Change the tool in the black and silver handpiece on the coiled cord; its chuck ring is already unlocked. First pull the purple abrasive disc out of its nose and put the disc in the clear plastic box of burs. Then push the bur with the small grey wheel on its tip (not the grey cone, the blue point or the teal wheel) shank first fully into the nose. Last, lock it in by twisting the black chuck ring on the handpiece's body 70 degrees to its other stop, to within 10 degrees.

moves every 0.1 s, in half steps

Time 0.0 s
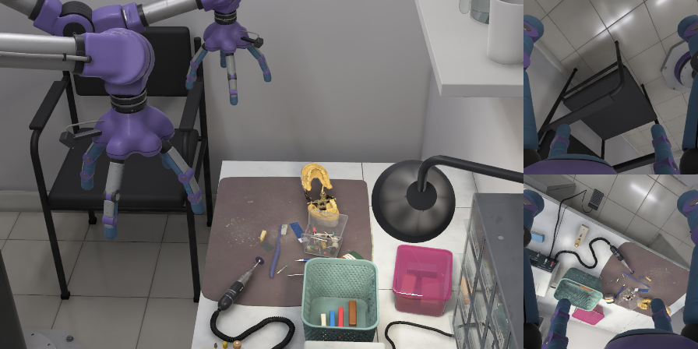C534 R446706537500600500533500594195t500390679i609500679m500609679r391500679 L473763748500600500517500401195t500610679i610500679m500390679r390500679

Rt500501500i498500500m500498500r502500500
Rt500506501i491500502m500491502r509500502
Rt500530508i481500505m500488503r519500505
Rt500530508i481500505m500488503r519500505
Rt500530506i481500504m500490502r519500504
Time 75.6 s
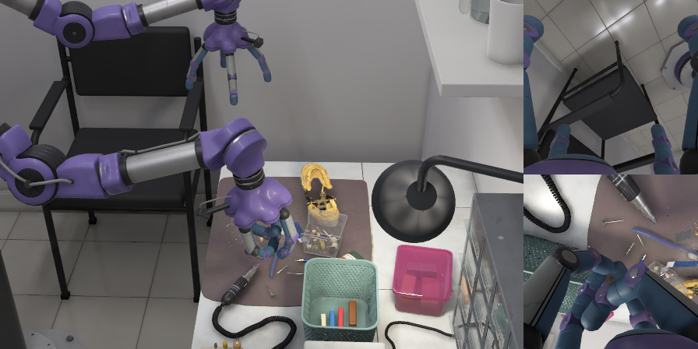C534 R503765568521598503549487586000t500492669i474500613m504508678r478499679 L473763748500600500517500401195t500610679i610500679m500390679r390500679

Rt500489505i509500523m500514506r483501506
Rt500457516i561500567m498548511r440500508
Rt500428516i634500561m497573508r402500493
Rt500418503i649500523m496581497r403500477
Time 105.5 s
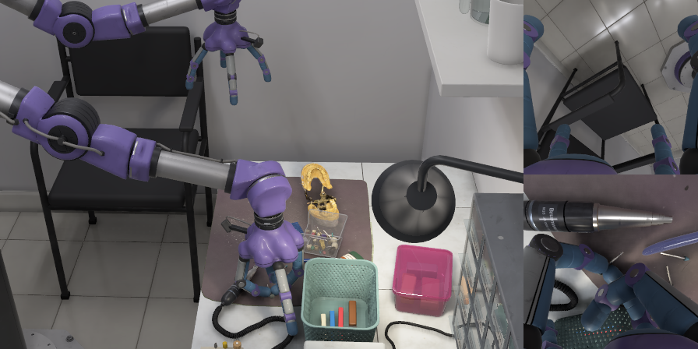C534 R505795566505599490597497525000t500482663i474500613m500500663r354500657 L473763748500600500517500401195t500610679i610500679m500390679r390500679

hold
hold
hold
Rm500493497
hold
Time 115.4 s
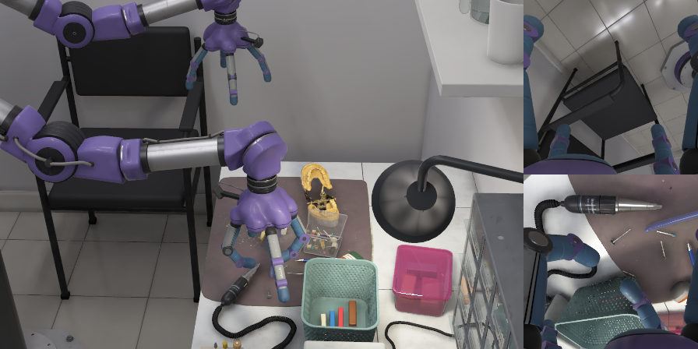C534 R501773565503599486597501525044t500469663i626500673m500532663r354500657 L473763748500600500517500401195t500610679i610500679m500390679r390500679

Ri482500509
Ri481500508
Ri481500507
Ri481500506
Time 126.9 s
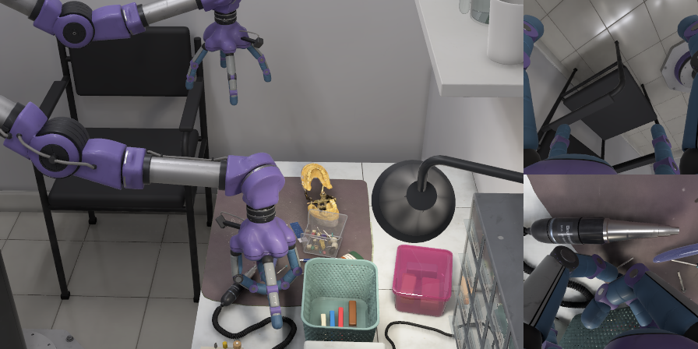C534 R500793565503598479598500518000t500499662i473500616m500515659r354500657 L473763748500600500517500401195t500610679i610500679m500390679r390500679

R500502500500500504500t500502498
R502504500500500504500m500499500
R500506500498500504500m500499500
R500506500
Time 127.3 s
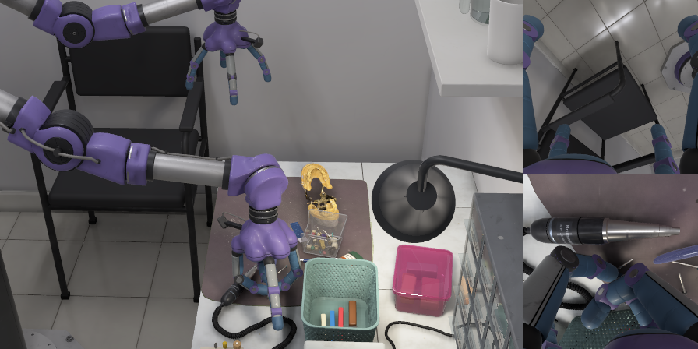C534 R500794565501598479598503518000t500499662i473500616m500515659r354500657 L473763748500600500517500401195t500610679i610500679m500390679r390500679

R500506500t500502499
R500506500
hold
R500504500m500499500
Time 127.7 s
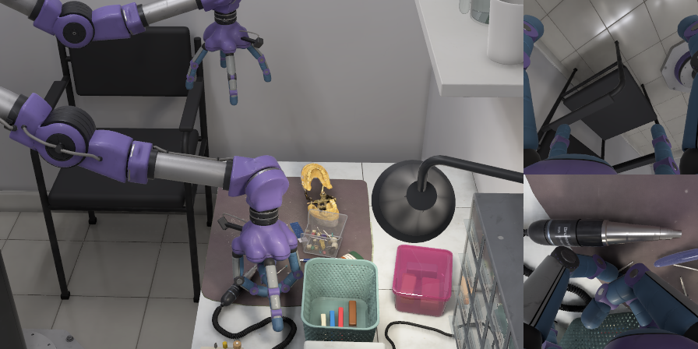C534 R500795565500598478598504518000t500499662i473500616m500515660r354500657 L473763748500600500517500401195t500610679i610500679m500390679r390500679

hold
Rm500499500
R500506500
Rm500499500
hold
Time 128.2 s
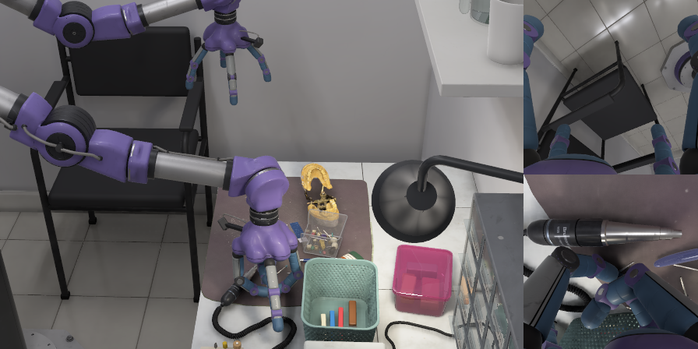C534 R500795565500598478598503518000t500499661i473500616m500515660r354500657 L473763748500600500517500401195t500610679i610500679m500390679r390500679

hold
R498504500
Rt500501500i501500497m500496500
hold
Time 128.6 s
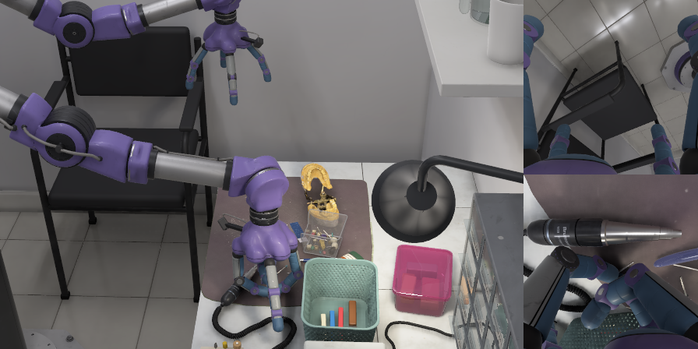C534 R500795565500598478598503518000t500500661i474500615m500515660r354500657 L473763748500600500517500401195t500610679i610500679m500390679r390500679

Rm500496500
R498504500m500496500
Rm500496500
R498504500t500501499m500496500
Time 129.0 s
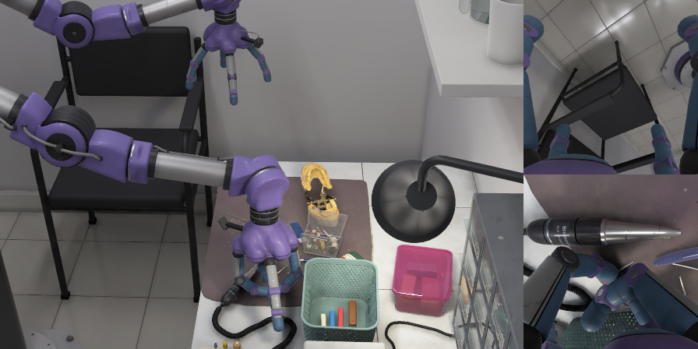C534 R500795565501598478598503518000t500498663i474500613m500514662r354500657 L473763748500600500517500401195t500610679i610500679m500390679r390500679

Rm500496500
hold
Rm501496500
hold
hold
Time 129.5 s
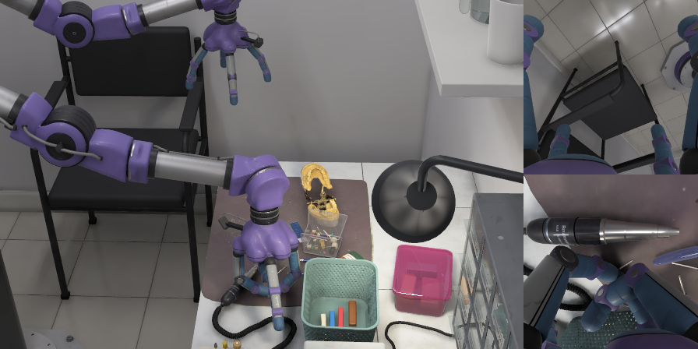C534 R500795565501598478598503518000t500499662i474500613m500512663r354500657 L473763748500600500517500401195t500610679i610500679m500390679r390500679

Rm501496500
hold
Rt500502498
hold
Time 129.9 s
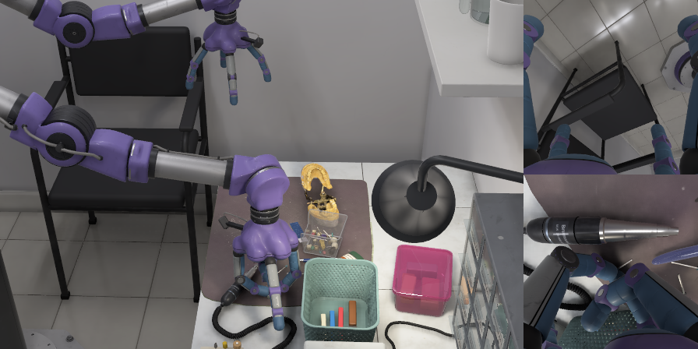C534 R501795565501598478598503518000t500498663i474500613m500511663r354500657 L473763748500600500517500401195t500610679i610500679m500390679r390500679

hold
hold
hold
hold
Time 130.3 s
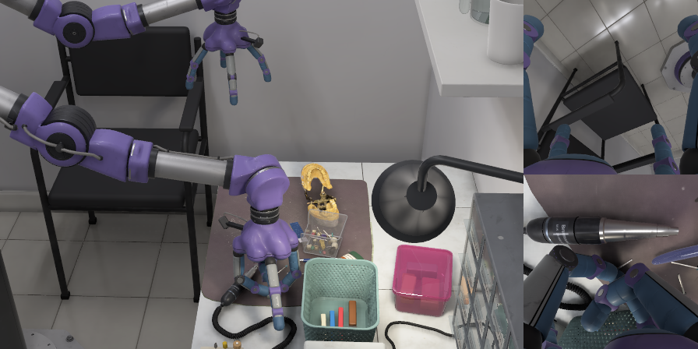C534 R501795565501598479598503518000t500498663i474500613m500511663r354500657 L473763748500600500517500401195t500610679i610500679m500390679r390500679

hold
R496506498
hold
R498506498
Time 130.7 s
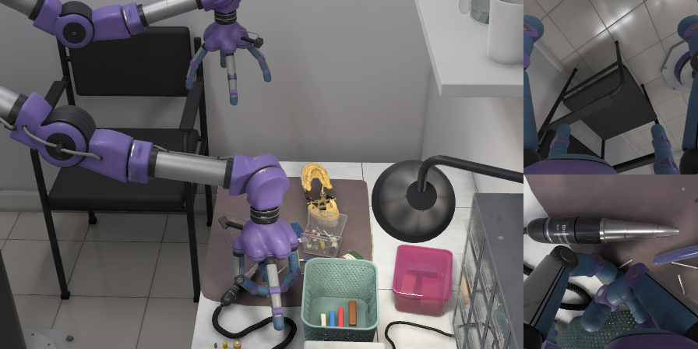C534 R500795565501598478598503518000t500497663i474500613m500511663r354500657 L473763748500600500517500401195t500610679i610500679m500390679r390500679

R498504498
hold
R498504498
hold
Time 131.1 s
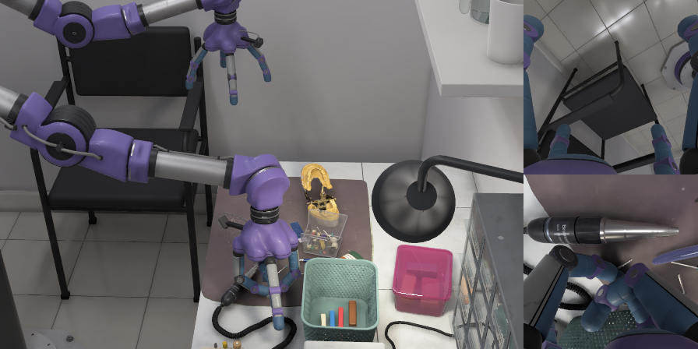C534 R500795565501598479598503518000t500498663i474500613m500510664r354500657 L473763748500600500517500401195t500610679i610500679m500390679r390500679

hold
hold
R498502498
hold
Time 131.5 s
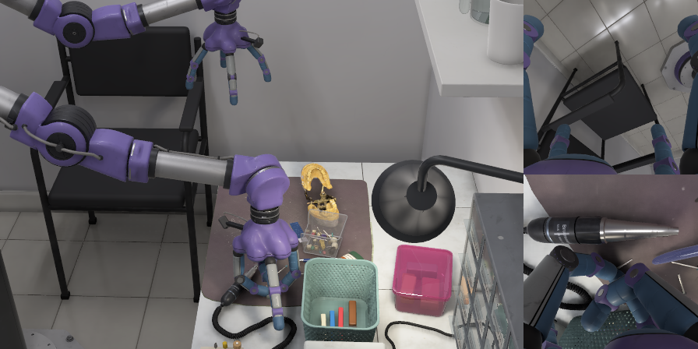C534 R500794565500598479598503518000t500497663i474500613m500510664r354500657 L473763748500600500517500401195t500610679i610500679m500390679r390500679

hold
hold
R498500498
hold
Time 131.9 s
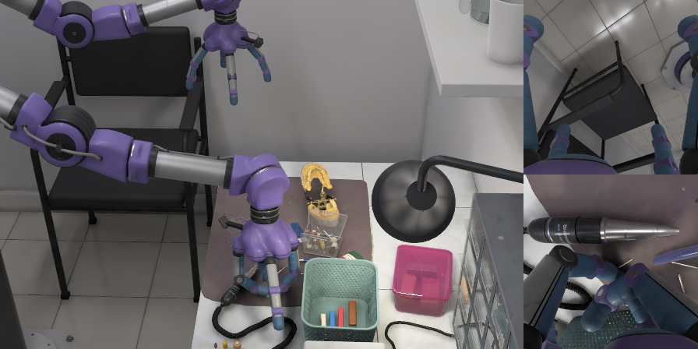C534 R500794565500598478598504518000t500498663i474500613m500511664r354500657 L473763748500600500517500401195t500610679i610500679m500390679r390500679

R500500500
Rm500497499
R500498500
Rm500496499
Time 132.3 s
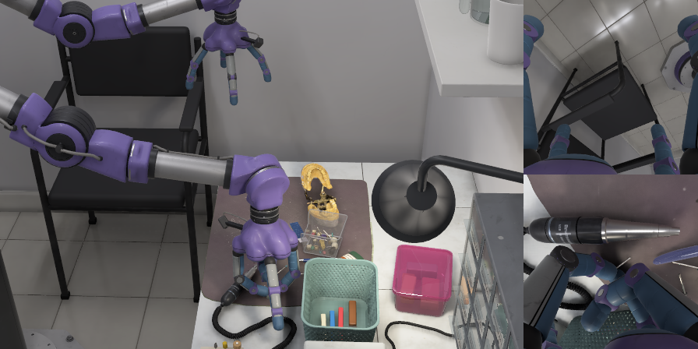C534 R500794565500598478598504518000t500497663i474500613m500510665r354500657 L473763748500600500517500401195t500610679i610500679m500390679r390500679

R500498500
R500498500
R500496500
hold
